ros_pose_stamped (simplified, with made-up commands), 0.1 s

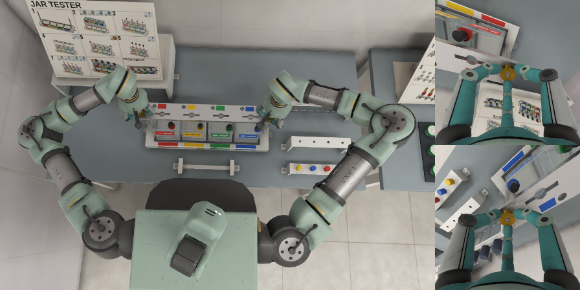R 449 -226 238, 0 0 -100, 92 39 0, 27, tips 0 -21 147, 18 10 147, -18 12 147. L 451 229 237, 0 0 -100, -73 68 0, 27, tips 0 22 147, 18 -11 146, -18 -11 146. Base. Camera 80 -44 1283, 24 0 -97, 3 -100 0
right_pose: {position: {x: 0.4490, y: -0.2261, z: 0.2379}, orientation: {x: -0.554, y: -0.833, z: 0.001, w: 0.002}}
right_gripper: {position: 0.0266}
right_thumb: {thumb_x: 0.0000, thumb_y: -0.0212, thumb_z: 0.1466}
right_index: {index_x: 0.0184, index_y: 0.0104, index_z: 0.1465}
right_middle: {middle_x: -0.0181, middle_y: 0.0117, middle_z: 0.1472}
left_pose: {position: {x: 0.4513, y: 0.2286, z: 0.2374}, orientation: {x: 0.400, y: -0.917, z: 0.000, w: 0.000}}
left_gripper: {position: 0.0273}
left_thumb: {thumb_x: 0.0000, thumb_y: 0.0224, thumb_z: 0.1465}
left_index: {index_x: 0.0184, index_y: -0.0106, index_z: 0.1462}
left_middle: {middle_x: -0.0184, middle_y: -0.0107, middle_z: 0.1464}
base: {forward: 0.0000, left: 0.0000, turn_left: 0.000}

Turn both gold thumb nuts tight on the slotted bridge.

right_pose: {position: {x: 0.4492, y: -0.2262, z: 0.2367}, orientation: {x: -0.677, y: -0.736, z: 0.001, w: 0.002}}
right_gripper: {position: 0.0234}
right_thumb: {thumb_x: 0.0000, thumb_y: -0.0222, thumb_z: 0.1466}
right_index: {index_x: 0.0144, index_y: 0.0089, index_z: 0.1467}
right_middle: {middle_x: -0.0196, middle_y: 0.0110, middle_z: 0.1465}
left_pose: {position: {x: 0.4515, y: 0.2285, z: 0.2374}, orientation: {x: 0.243, y: -0.970, z: 0.000, w: 0.001}}
left_gripper: {position: 0.0258}
left_thumb: {thumb_x: 0.0000, thumb_y: 0.0239, thumb_z: 0.1462}
left_index: {index_x: 0.0154, index_y: -0.0086, index_z: 0.1462}
left_middle: {middle_x: -0.0194, middle_y: -0.0107, middle_z: 0.1464}
base: {forward: 0.0000, left: -0.0001, turn_left: 0.000}
